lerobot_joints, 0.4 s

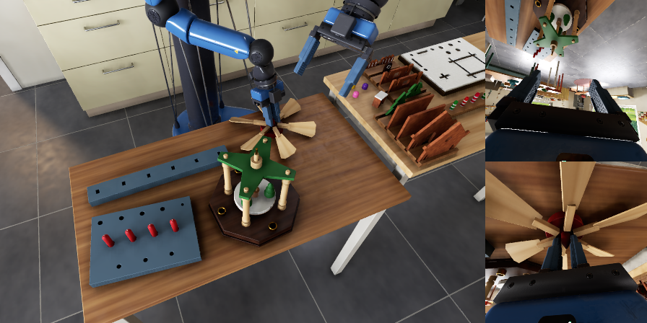R joints -18 -12 97 -10 -68 32, 414 -144 770, 33 -6 -94, 19 98 0, 20. L joints -33 54 53 34 -82 -54, 610 -273 1110, 0 -66 -75, 100 0 0, 94. Torso joints 743. Base. Camera 836 -761 1512, -41 45 -79, 75 66 -1
{"right_j1.pos": -18.2, "right_j2.pos": -12.0, "right_j3.pos": 97.1, "right_j4.pos": -10.1, "right_j5.pos": -68.0, "right_j6.pos": 31.6, "right_grip.pos": 21, "left_j1.pos": -32.7, "left_j2.pos": 53.9, "left_j3.pos": 52.5, "left_j4.pos": 34.3, "left_j5.pos": -82.3, "left_j6.pos": -54.3, "left_grip.pos": 100, "t1.pos": 742.9, "forward.pos": 0.0, "left.pos": 0.0, "turn_left.pos": 0.0}

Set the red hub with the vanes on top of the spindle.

{"right_j1.pos": -18.2, "right_j2.pos": -12.1, "right_j3.pos": 97.5, "right_j4.pos": -10.1, "right_j5.pos": -68.3, "right_j6.pos": 31.5, "right_grip.pos": 0, "left_j1.pos": -32.7, "left_j2.pos": 53.9, "left_j3.pos": 52.5, "left_j4.pos": 34.3, "left_j5.pos": -82.3, "left_j6.pos": -54.3, "left_grip.pos": 100, "t1.pos": 742.9, "forward.pos": 0.0, "left.pos": 0.0, "turn_left.pos": 0.0}
